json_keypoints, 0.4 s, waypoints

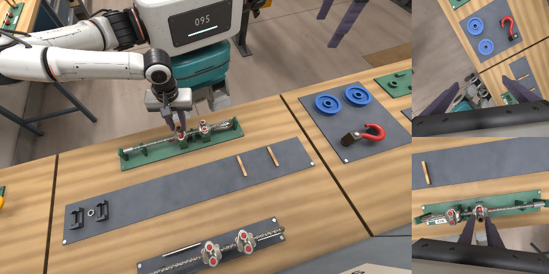R 315 -183 96, 0 0 -100, -41 -91 0, 28. L 326 327 300, 0 0 -100, 88 -47 0, 128. Base. Camera 683 -216 646, -46 16 -87, 42 91 -5
{"right": {"points": [315.2, -183.9, 216.3, 325.3, -161.3, 96.4, 305.4, -205.5, 96.2]}, "left": {"points": [326.5, 327.6, 420.1, 391.5, 292.1, 300.1, 261.1, 362.1, 300.1]}, "base": [0.0, 0.0, 0.000]}

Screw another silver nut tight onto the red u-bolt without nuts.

{"right": {"points": [315.5, -183.7, 216.4, 304.1, -161.8, 96.5, 326.2, -205.0, 96.3]}, "left": {"points": [326.8, 327.4, 419.7, 391.8, 291.9, 299.7, 261.3, 361.9, 299.7]}}
